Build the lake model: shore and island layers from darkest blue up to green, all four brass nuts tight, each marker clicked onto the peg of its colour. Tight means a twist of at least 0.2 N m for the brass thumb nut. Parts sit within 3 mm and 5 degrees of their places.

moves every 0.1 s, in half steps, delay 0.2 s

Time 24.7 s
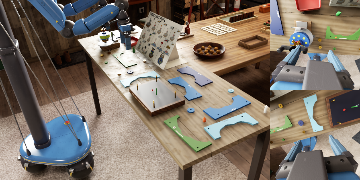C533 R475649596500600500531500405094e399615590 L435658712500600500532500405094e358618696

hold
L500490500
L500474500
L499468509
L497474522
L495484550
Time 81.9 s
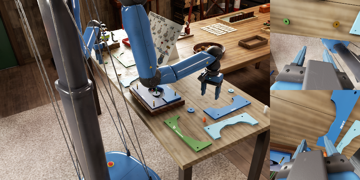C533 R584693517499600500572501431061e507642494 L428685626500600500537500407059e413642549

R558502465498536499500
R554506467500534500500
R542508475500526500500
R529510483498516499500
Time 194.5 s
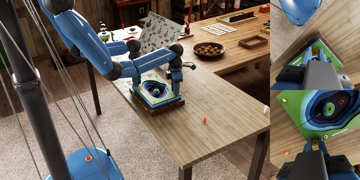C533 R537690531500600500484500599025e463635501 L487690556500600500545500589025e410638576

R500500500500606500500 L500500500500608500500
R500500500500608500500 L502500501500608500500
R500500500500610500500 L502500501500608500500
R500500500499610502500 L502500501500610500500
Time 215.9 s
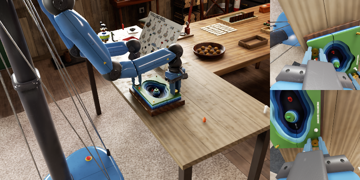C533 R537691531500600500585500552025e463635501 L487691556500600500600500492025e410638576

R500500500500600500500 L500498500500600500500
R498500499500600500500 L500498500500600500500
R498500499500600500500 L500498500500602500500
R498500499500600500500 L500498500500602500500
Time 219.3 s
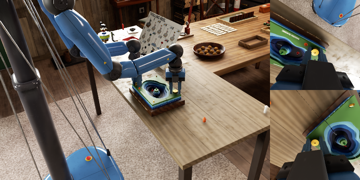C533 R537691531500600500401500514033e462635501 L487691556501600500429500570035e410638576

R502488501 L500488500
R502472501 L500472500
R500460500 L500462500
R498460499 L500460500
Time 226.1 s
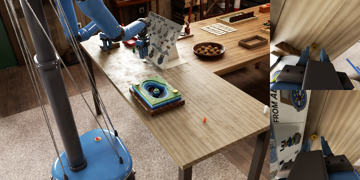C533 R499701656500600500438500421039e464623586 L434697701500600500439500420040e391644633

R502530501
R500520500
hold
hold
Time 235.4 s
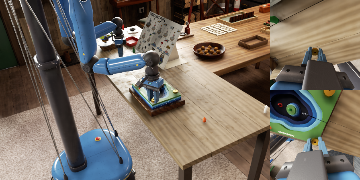C533 R508690513500600501582500443025e433643537 L463694658500600501497501400023e388643631

L559484415498466499500
L559484415497464501500
L558484413497464501500
L559484415498466499500
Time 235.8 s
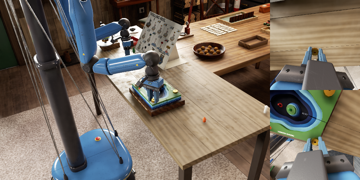C533 R508690513500600501582500443025e433643537 L477690637500600501527500404023e396643633

L559484415498466499500
L558484413498464499500
L558482413498464499500
L559482415498466499500
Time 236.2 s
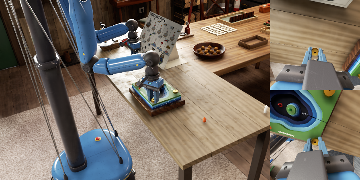C533 R508690513500600501582500443025e433643537 L488687620501600501548500412023e409642630

L559484415499466502500
L558484416499466502500
L557484415498466499500
L557484415499466497500
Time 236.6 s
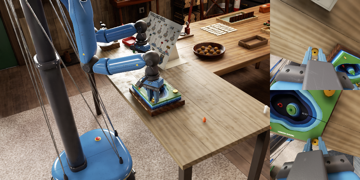C533 R508690513500600501582500443025e433643537 L502683599500600501572501431023e425636623

L555486417498466499500
L551488423498468499500
L541496441498476499500
L529504462498484499500
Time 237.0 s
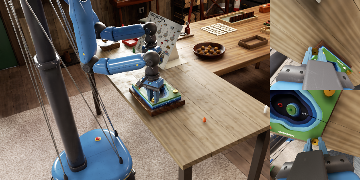C533 R508690513500600501582500443025e433643537 L513681583500600501586500448023e439627613

L513506482
L503506495
hold
hold
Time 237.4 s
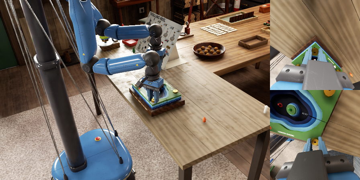C533 R508690513500600501582500443025e433643537 L516682578500600500589500455023e443624610

hold
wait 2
L497510493
L495518489
L495518489
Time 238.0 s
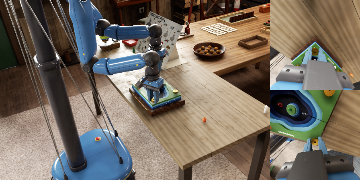C533 R508690513500600501582500443025e433643537 L516683577500600500589500455023e443624610

L497516493
L498514496
L501512498
L501512498
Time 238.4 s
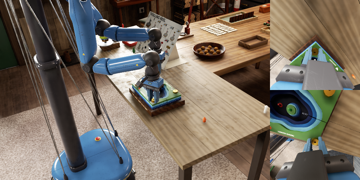C533 R508690513500600501582500443025e433643537 L516687576500600500589500455023e443624609

L500508500
L500506500
L500506500
L502504501
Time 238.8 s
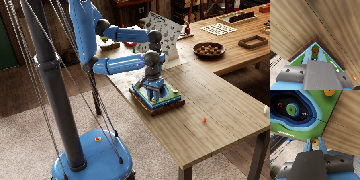C533 R508690513500600501582500443025e433643537 L515690576500600500589500454023e443624609

hold
hold
R500502500499542502500 L502502501501544498500
R500502500499584502500 L502502501501590498500
R500504500500598500500 L502502501501604498500
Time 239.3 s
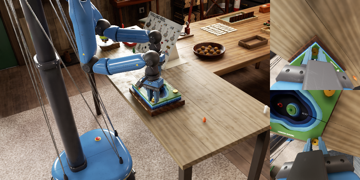C533 R508690513500600501580500439025e433643537 L515690576500600500587500450023e443623609

R500504500500600500500 L502502501503606499500
R500504500499602502500 L502502501503606499500
R501504498499602502500 L502502501500606500500
R501504498500602500500 L502502501502606501500
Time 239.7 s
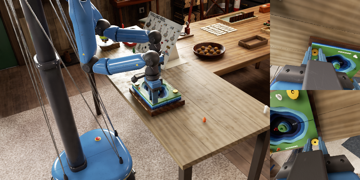C533 R508690513500600500508500400025e433643537 L516690576501600500516500401023e443623609

R501504498500600500500 L502502501503606499500
R499504497500600500500 L502502501503606499500
R499504497500602500500 L501502503503606499500
R499504497499602502500 L501502503503606499500
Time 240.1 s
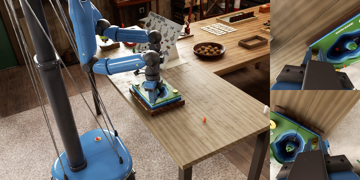C533 R508690513500600501445500417025e432643537 L515690576501600500448500415023e443623609

R499504497499602502500 L501502503503604499500
R499504497499602502500 L501502503503604499500
R499504497499602502500 L501502503503606499500
R499504497499600502500 L502502501503606499500
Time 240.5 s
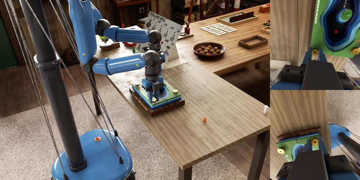C533 R508690513500600501402500479025e433643537 L515690575500600499402500479023e443623609

R499504497499600502500 L503502502501606498500
R499504497499602502500 L503502502501606498500
R499504497499602502500 L503502502501606498500
R498504499499602502500 L503502502501604498500
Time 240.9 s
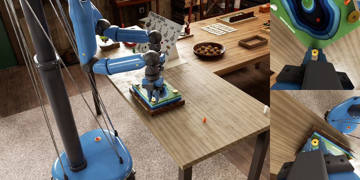C533 R508690513500600500414500552025e433643537 L515690575500600500417500556023e443623609

R498504499499600502500 L503502502501604498500
R497504498500600500500 L503502502501606498500
R497504498500594500515 L503502502501598498515
R498504499501560503508 L503502502501560498510
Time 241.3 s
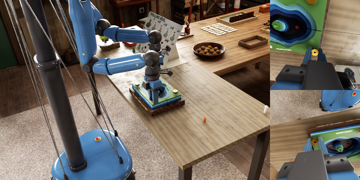C533 R508690513501600500474500597025e432643537 L515690576500600500484500599023e443623609

L503502502501520498500
L501502498
R498502499
L498498499500500500500
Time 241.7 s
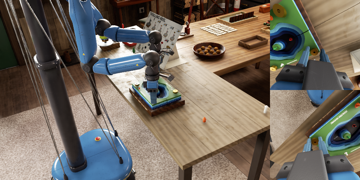C533 R508690513500600500510500600040e433643537 L516690576500600500521500598038e443623609

R500498500500492500500 L500498500500494500500
R500500500500454500500 L500500500500454500500
R500500500500414500500 L500500500500412500500
R500500500500396500500 L500500500500394500500
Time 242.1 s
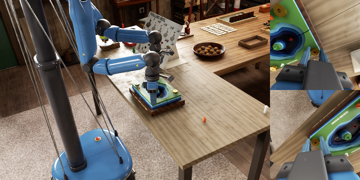C533 R508690513500600500502500600033e433643537 L516690576500600500514500599033e443623609

R500500500500392500500 L500500500498392499500
R499500502500390500500 L500500500498392499500
R499498502501390498500 L499498502500390500500
R500498500501392498500 L499498502500390500500
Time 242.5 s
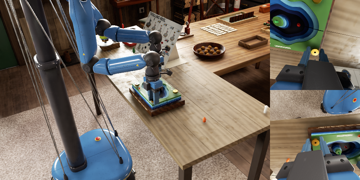C533 R508690513500600500431500572033e432643537 L516690576501600500439500579033e443623609

R500500500500392500500 L500500500500392500500
R500500500500390500500 L498500499500392500500
R500500500500390500500 L500500500500390500500
R498500499500392500500 L500500500500390500500
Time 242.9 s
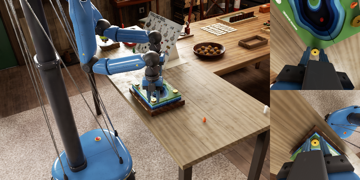C533 R508690513500600500400500497033e432643537 L516690576501600500400501508033e443623609

R498500499500392500500 L500500500500392500500
R500500500500390500500 L500500500498392499500
R500500500500390500500 L500498500498390499500
R500498500500392500500 L500498500500390500500
